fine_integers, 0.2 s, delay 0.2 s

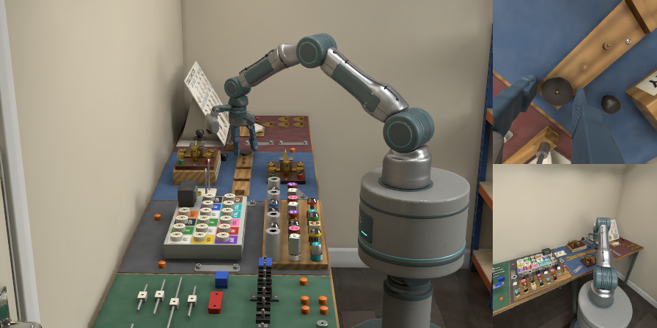R 516 -492 788, 1 0 -100, 93 36 0, 59. Base. Camera 793 2131 1626, -11 -94 -32, -99 12 -1
51572,-49203,78786,17709,25854,-6,5882,0,0,0

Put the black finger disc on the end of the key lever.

51248,-49272,78121,17722,25867,-3,5382,5,-13,1
